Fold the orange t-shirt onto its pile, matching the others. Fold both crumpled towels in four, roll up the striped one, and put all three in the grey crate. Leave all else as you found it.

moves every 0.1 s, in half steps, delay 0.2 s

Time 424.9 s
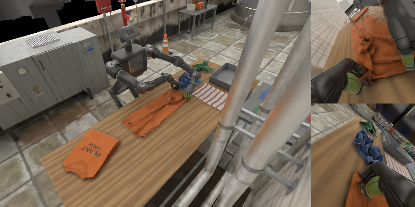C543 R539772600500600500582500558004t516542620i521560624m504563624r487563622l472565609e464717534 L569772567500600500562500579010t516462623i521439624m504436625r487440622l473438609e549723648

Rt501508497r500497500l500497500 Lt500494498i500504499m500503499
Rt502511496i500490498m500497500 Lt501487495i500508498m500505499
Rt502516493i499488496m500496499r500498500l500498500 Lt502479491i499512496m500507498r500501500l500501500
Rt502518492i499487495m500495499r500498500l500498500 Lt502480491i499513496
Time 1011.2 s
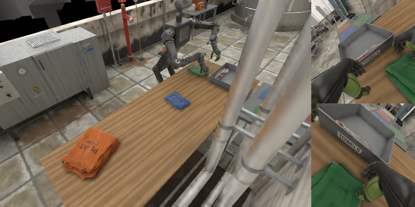C543 R624768656491598520576520438040t515519624i521575625m504575625r488575622l472577609e542713623 L657745694487599502437490577042t515482624i521425625m504425625r488424622l473422609e671688786

R497510503t500502500i500497500m500497500r500496500l500497500
R496506501t501508499i500496500m500498500r500496500l500496500
R494504502t502517496i500492498m500496499r500497500
R494504502501500501500t503527492i500488497m500494498r500497500l501497500
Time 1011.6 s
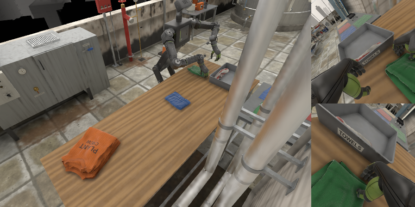C543 R624771657491598520576519438035t515522624i521571625m504572625r488571622l472573609e542715623 L657744694487599501437490577042t515482624i521425625m504425625r488424622l473422609e671688786

R494502502503500503500i500489497m500494498r500497500l501497500
R496502501503500503500t502522492i500489497m500493498r500497500l500496500
R496502501503500503500r500497500l500496500
R496502501504500504500t502516494i499490498m500495500r500497500l500497500
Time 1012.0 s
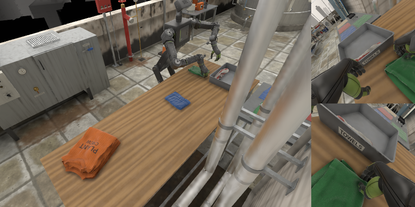C543 R623771658490597522576522439009t516540620i521563623m504565623r488566622l473568609e542715623 L657744694487599502437490577042t515482624i521425625m504425625r488424622l473422609e671688785

R496502501505500506500t502516493i499489497m500495499r500496500l500497500
R494502500505500506500t502517493i499488497m500494499l500497500
R493502501507502507500i499487496m500493498r500497500l500497500
R493502504508502509500t503518492r500498500
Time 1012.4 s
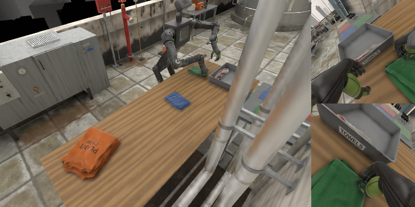C543 R623771658486596525575527440006t516542620i521562624m504563624r488562622l472564609e543714623 L657744694487599502437490577042t515482624i521425625m504425625r488424622l473422609e671688785

R493504504508500509500i500486496m501493498r500497500l500498500
R493504504509498510500t503519491m501493498l500498500
R493504504511500512500i499486495m500492498l500498500
R493504504511500512500t502520491i499486495r500499500l500498500
